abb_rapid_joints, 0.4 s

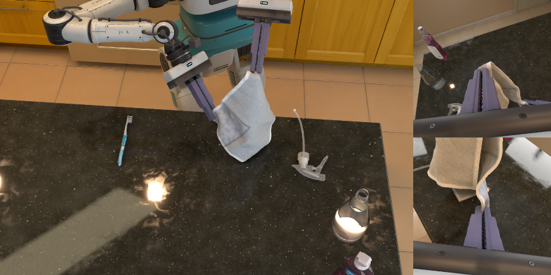R joints 106 82 -97 140 59 -60 50, 477 -253 1023, 75 18 -64, 29 -96 7, 3. L joints 128 2 -93 78 -92 57 45, 550 -173 1236, 66 -48 -58, -63 -77 -8, 3. Torso joints 325. Camera 1322 -676 2158, -55 26 -80, 44 90 0
T_ROB_R: MoveAbsJ [105.7,81.8,-96.7,140.4,59.1,-60.1,49.8], vmax, fine, tool0;
T_ROB_R: g_MoveTo 3.0;
T_ROB_L: MoveAbsJ [127.7,2.4,-92.7,77.5,-91.8,57.3,44.6], vmax, fine, tool0;
T_ROB_L: g_MoveTo 2.9;
Set_torso [325.0];

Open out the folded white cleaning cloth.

T_ROB_R: MoveAbsJ [110.8,83.1,-91.0,130.1,70.0,-66.4,27.4], vmax, fine, tool0;
T_ROB_R: g_MoveTo 3.5;
T_ROB_L: MoveAbsJ [122.3,-0.6,-94.9,67.7,-93.8,52.9,22.8], vmax, fine, tool0;
T_ROB_L: g_MoveTo 3.3;
